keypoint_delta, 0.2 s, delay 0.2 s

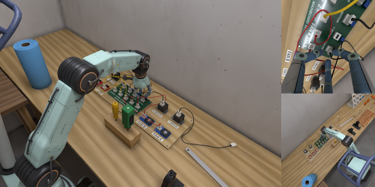R 37 742 777, 8 99 8, 70 -12 71, 27, tips 0 -22 146, 19 11 146, -18 11 146. Base. Camera 1679, 3 69 73, 100 -4 0

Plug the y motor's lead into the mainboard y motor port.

R495451467492500532512492520t500500500i501500500m498501500
